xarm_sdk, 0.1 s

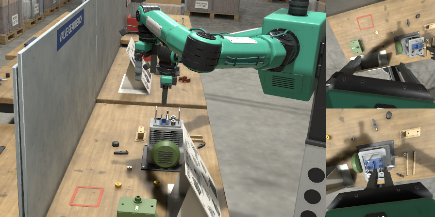R 549 83 263, 3 1 -100, 41 -91 0, 17. L 500 385 464, 1 -1 -100, 0 -100 1, 110. Base. Camera -214 1908 933, 36 -87 -34, -91 -41 6
right.set_servo_cartesian([548.7, 83.1, 263.2, 180.0, -1.8, 24.4])
right.set_gripper_position(135)
left.set_servo_cartesian([499.8, 385.4, 464.0, 179.6, -0.5, 0.0])
left.set_gripper_position(850)
base.move(0.0, 0.0, 0.0)

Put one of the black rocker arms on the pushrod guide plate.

right.set_servo_cartesian([526.9, 49.2, 282.6, 179.8, -1.3, 31.0])
right.set_gripper_position(159)
left.set_servo_cartesian([499.7, 384.9, 464.3, 179.8, -0.4, 0.0])
